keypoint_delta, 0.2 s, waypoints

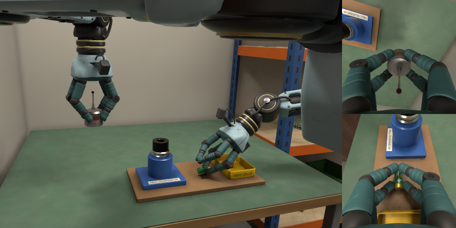R 100 307 671, -73 64 -23, -29 0 96, 0, tips 19 -7 131, 19 6 131, -19 14 131, -19 -16 131. L -170 166 605, 0 100 0, -85 0 -53, 15, tips 19 15 129, 19 -16 130, -19 -16 129, -19 16 130. Base. Camera 358, 1 26 97, 100 -3 0

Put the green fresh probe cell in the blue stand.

R499463502499499499504504499t500503499i500495498m500495498r500505498 L500499500512501507487501492t498484493i507529483m507528484r507470482 B500500500
